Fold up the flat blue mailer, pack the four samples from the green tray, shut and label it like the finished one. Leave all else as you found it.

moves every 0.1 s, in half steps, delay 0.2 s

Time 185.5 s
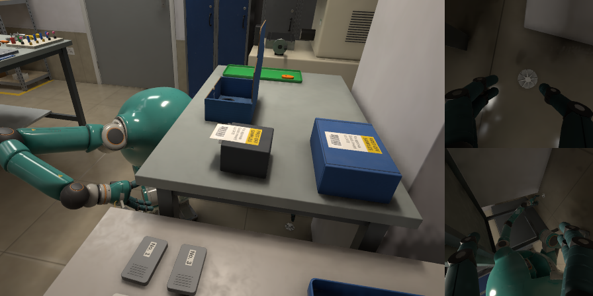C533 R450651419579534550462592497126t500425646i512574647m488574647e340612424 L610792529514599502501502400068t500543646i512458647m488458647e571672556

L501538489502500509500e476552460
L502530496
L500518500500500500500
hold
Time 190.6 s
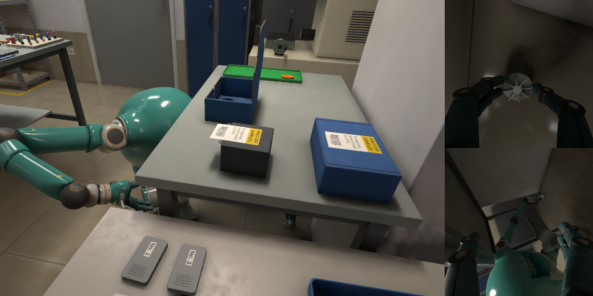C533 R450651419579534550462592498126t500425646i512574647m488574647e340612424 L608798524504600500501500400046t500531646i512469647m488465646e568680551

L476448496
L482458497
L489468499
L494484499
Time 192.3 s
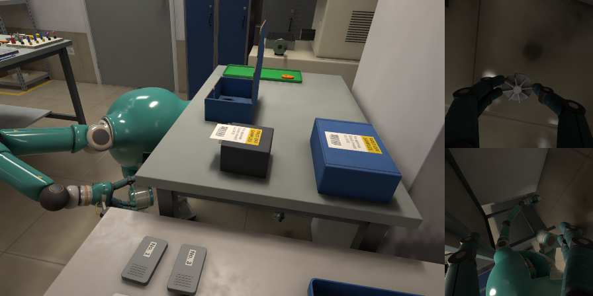C533 R433651417579534550462592498126t500425646i512574647m488574647e323612422 L586784521503600500501500400046t500531646i512469647m488466646e558664555

B488465501
B488467501
B488469500
B490472500
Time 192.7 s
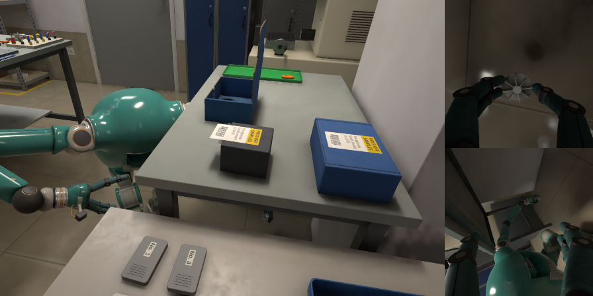C533 R418651414579534550462592498126t500425646i512574647m488574647e308612419 L570784519504600500501500400046t500531646i512469647m488466646e541664553

B491475500
B493479500
B495485500
B497491500
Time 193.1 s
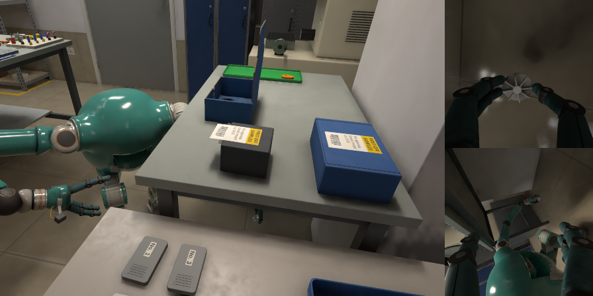C533 R405651412579534550462593498126t500425646i512574647m488574647e296612417 L558784517504600500501500400046t500531646i512469647m488466646e530664551

B498496500
B497497500
B493493500
B488487500
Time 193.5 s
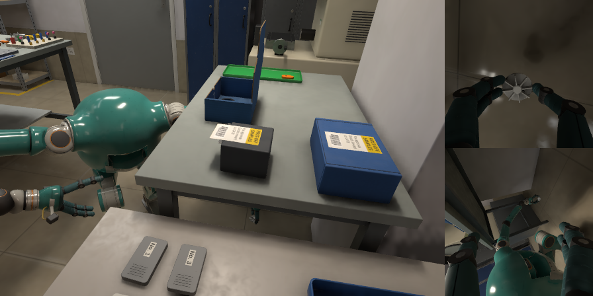C533 R403651412579534550462592498126t500425646i512574647m488574647e293612417 L555784517503600500501500400046t500531646i512469647m488466646e526664550

B483481500
B479476500
B476471500
B473468500
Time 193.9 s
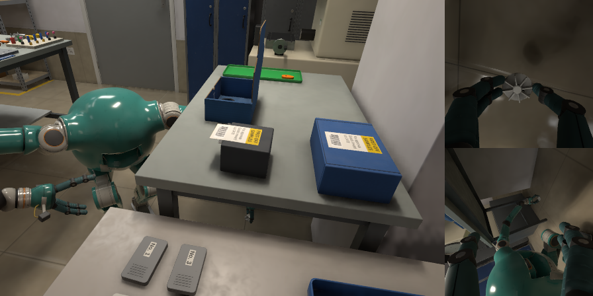C533 R393651414579534550462592498126t500425646i512574647m488574647e283612419 L545784519503600500501500400046t500531646i512469647m488466646e516664553

B471466500
B470466500
B470465500
B471466500
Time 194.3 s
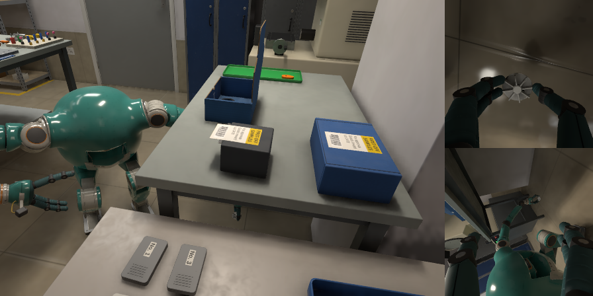C533 R373651418579534550462592498126t500425646i512574647m488574647e263612423 L526784523503600500501500400046t500531646i512469647m488466646e497664557

B472467500
B473470500
B476473500
B479476500
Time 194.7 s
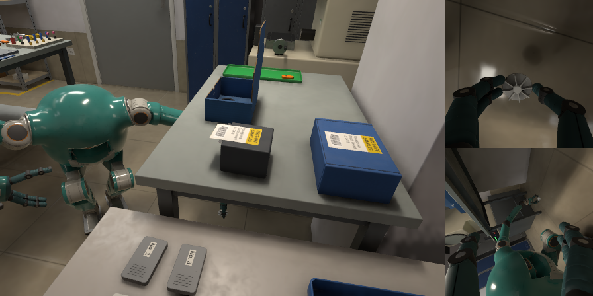C533 R354651422579534550462593498126t500425646i512574647m488574647e244612427 L507784527504600500501500400046t500531646i512469647m488466646e478664561

B484481500
B488486500
B493492500
hold
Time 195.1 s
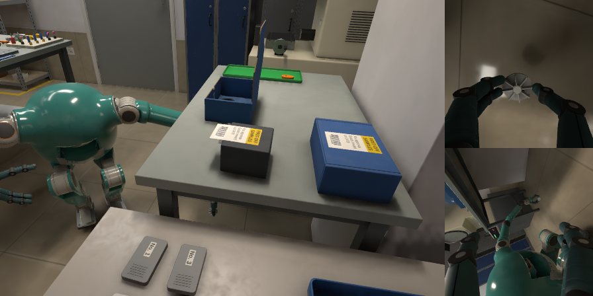C533 R343651425579534550462592498126t500425646i512574647m488574647e233612430 L495784529504600500501500400046t500531646i512469647m488466646e467664563

hold
hold
hold
hold
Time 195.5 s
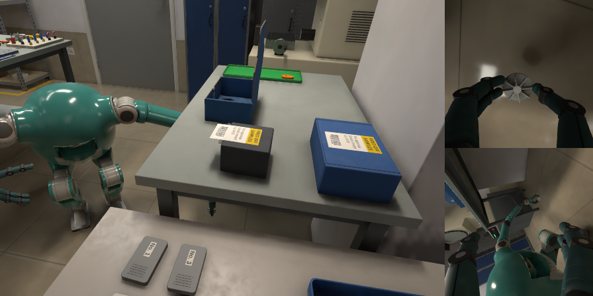C533 R342651425579534550462592498126t500425646i512574647m488574647e232612430 L494784530504600500501500400046t500531646i512469647m488466646e466664563

L497498497
R496500495494500505500 L487482484500504500500i500509498
R493500488488502510500 L475464469500510497500
R488500482482502512500 L461448455500514497500
R485502479479502515500 L451438442499516498500
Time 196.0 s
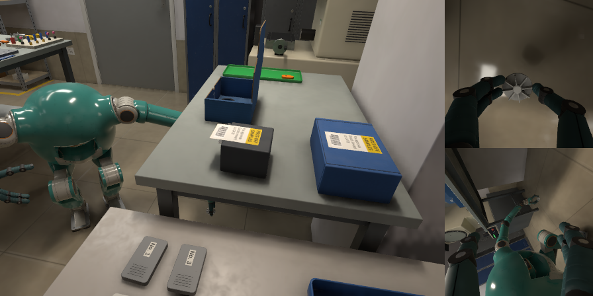C533 R342651424579538549460591495126t500425646i512574647m488574647e232611431 L492781527504600500499500400046t500531646i512470647m488466646e467660563

R486502476475502517500 L448432436499518498500
R484502474474504519500 L448430436500520497500
R484502474472504520500 L448430436499520496500
R483502475472502520500 L448430439499520496500
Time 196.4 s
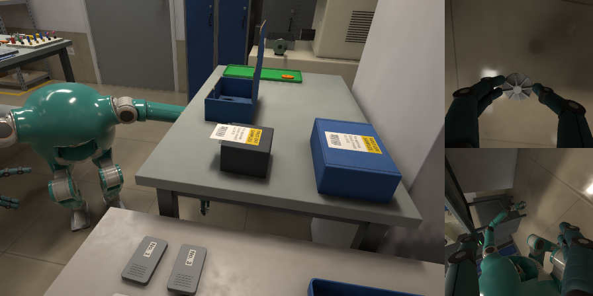C533 R338651419574554540449584480126t500425646i512574647m488574647e232606434 L482767515506600499486500401046t500531646i512470647m488466646e470650561

R483502475472502520500 L449428441499520498500
R484502474472504520500 L451426442499520498500
R486502476472504520500 L450424445497520497500
R486504476474502519500 L450422445497522497500
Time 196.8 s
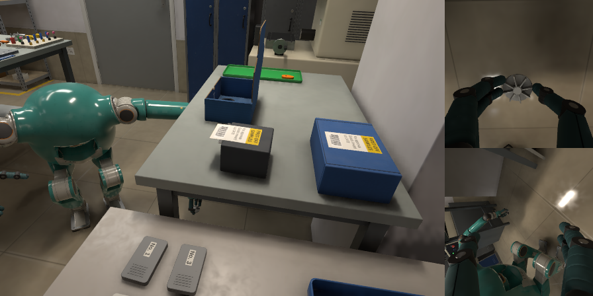C533 R334652413565572524437569465126t500425646i512574647m488574647e232602436 L471751501509600497471500404045t500531645i512471646m488466646e472643559

R484502474474502519500 L452420447499522496500
R484502474472504520500 L454420447499522496500
R484504477472504520500 L454420447497524497500
R486504476474502519500 L453420448497524497500
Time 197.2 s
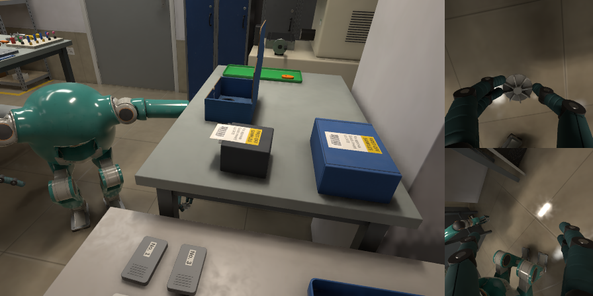C533 R331653407554584507427551455126t500425646i512574647m488574647e234597438 L460733489512599494455500411045t500531645i512471646m488466646e473640555

R487504477477502516500 L453420448496522495500e505506468
R488504482479502515500 L453422448496522495500
R489502483480502514500e515478509 L455426451497522497500
R491502486483502511500e508492501 L460434457497520497500
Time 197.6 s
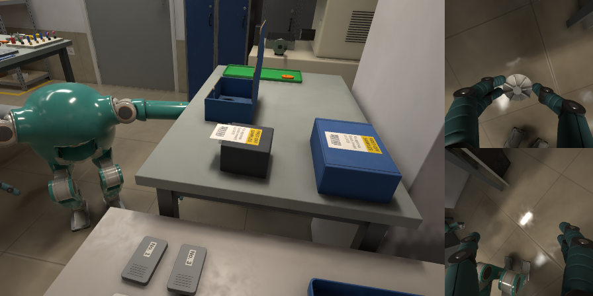C533 R327655401542590489420531448126t500425646i512574647m488574647e237590441 L450715477514598489440499420045t500531645i512471646m488466646e474641548

R494502489488502510500e503498497 L468446464497516497500
R494502492491502508500e503500497 L477460475499510498500
R496502495 L487480487500506500500
R499500498 L496494495
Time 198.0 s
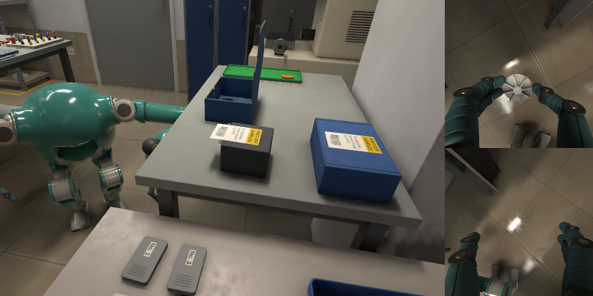C533 R325655398534591478417518447126t500425646i512574647m488574647e239589441 L442702468515598485429500429045t500531645i512471646m488466646e474645539

hold
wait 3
L500502500
hold
hold
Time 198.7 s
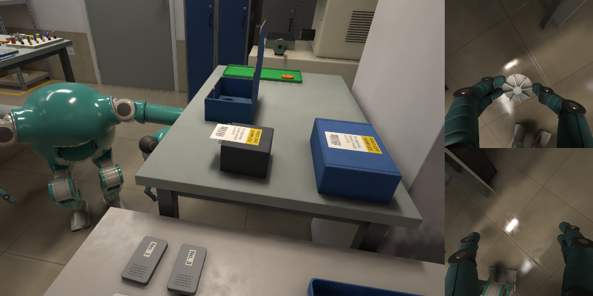C533 R325655398533591477417516447126t500425646i512574647m488574647e238589441 L441700467514598485428500431045t500531645i512471646m488466646e474645538

hold
B500500503
B500500511
B500500523
L503500500 B500500535
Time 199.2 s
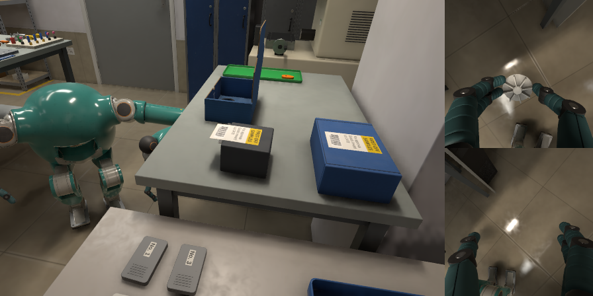C533 R326655398533591477417516446126t500425646i512574647m488574647e240589440 L441700468514598485429500430045t500531645i512471646m488466646e474646541

B500500545
L500500500 B500500554
B500500562
B500500569
